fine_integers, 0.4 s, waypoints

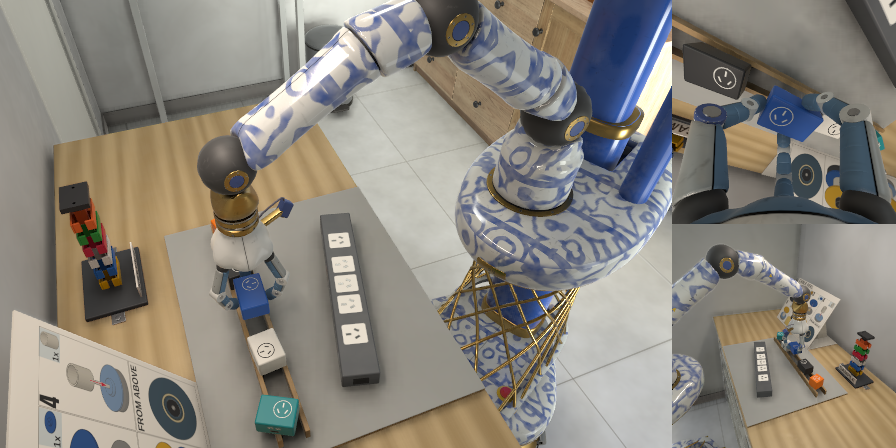R 586 -196 94, 0 0 -100, 46 89 0, 47, tips 0 -30 146, 27 16 146, -28 16 146. Base. Camera 870 264 768, -51 -49 -71, -69 72 0
58586,-19627,9421,-7374,-30533,-4,4659,0,-3044,14599,2749,1567,14595,-2768,1565,14586,0,0,0

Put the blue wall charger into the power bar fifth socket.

55332,-19733,12825,-14817,-27662,24,3091,0,-2343,14364,1493,915,14187,-1616,964,14181,0,-6,0
